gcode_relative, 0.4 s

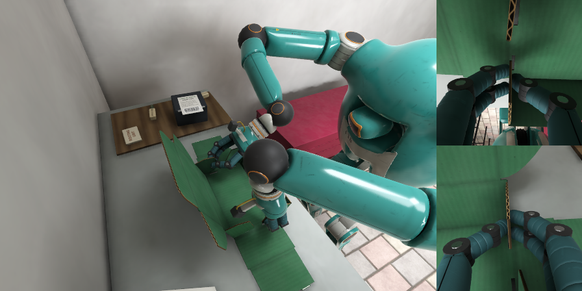R 620 -103 49, 82 -6 -58, -6 -100 2, 0, tips 0 -7 145, 12 6 146, -12 7 147. L 557 107 44, -23 -1 -97, -1 -100 1, 0, tips 0 8 145, 12 -6 147, -12 -5 145. Base. Camera 768 291 530, -27 -66 -70, -92 38 0

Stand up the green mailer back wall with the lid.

T1 G91 G1 X-9.3 Y-0.5 Z-8.2 A-0.1 B1.0 C-0.2 S0.0
T2 G91 G1 X3.4 Y0.6 Z-5.5 A0.3 B-8.9 C0.4 S0.0
